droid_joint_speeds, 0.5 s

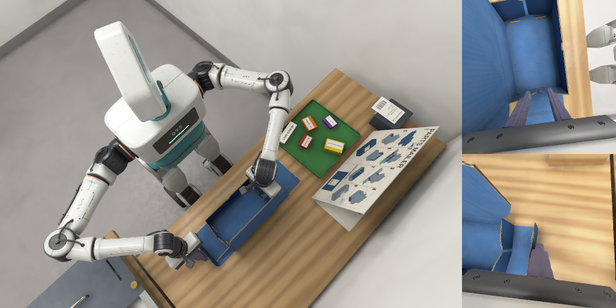R joints 118 60 -121 114 -92 60 57, 498 -257 45, 35 13 -93, -3 -99 -15, 0. L joints 108 23 -103 86 -71 82 -31, 490 73 82, -1 -7 -100, -100 4 0, 44. Torso joints 285. Base. Camera 655 -131 1212, -30 20 -93, 72 69 -8

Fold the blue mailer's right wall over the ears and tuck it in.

[-0.07, -0.17, -0.08, 0.03, -0.27, 0.08, 0.22, 1.00, 0.00, 0.00, 0.00, 0.00, 0.00, 0.00, 0.00, 0.65, 0.000, 0.000, 0.000, 0.000]
